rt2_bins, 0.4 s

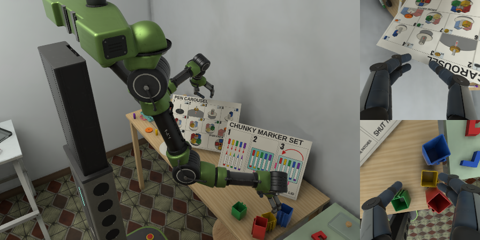R 499 -420 126, 24 -2 -97, -12 -99 -1, 74, tips 0 -46 146, 12 45 147, -12 44 147. L 658 230 311, 44 -14 -89, -56 73 -40, 35, tips 0 27 145, 12 -26 146, -12 -26 146. Base. Camera -283 -963 1169, 44 70 -56, 83 -55 -3

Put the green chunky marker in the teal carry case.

0 122 110 112 127 114 116 106 128 128 128 128 128 128 128 128 128 129 128 128 128 128 128 183 128 128 128 128 128 128 128 128 128 128 128 128
